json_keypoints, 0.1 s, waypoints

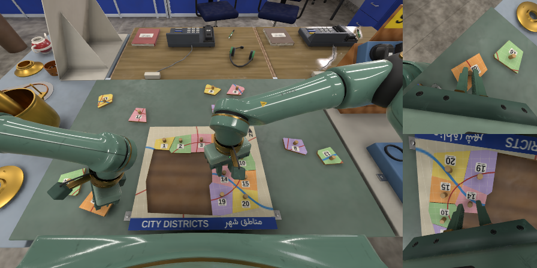R 326 -72 44, -16 -5 -98, -36 93 1, 29. L 242 285 40, -29 50 -82, 86 50 0, 10. Base. Head 0 57. Camera 161 0 499, 54 0 -84, 0 -100 0
{"right": {"points": [346.2, -65.1, 162.3, 335.1, -94.3, 43.9, 317.7, -48.8, 44.3]}, "left": {"points": [276.9, 225.4, 137.8, 255.7, 292.8, 39.6, 229.3, 277.5, 39.5]}, "base": [0.0, 0.0, 0.000], "head": [-0.001, 0.995]}

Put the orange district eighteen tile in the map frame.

{"right": {"points": [367.6, -67.3, 188.6, 348.1, -94.3, 70.8, 339.0, -46.4, 71.4]}, "left": {"points": [279.0, 218.1, 167.0, 247.8, 280.2, 68.7, 231.4, 268.7, 68.6]}, "base": [-0.8, 0.2, -0.001], "head": [-0.002, 0.988]}
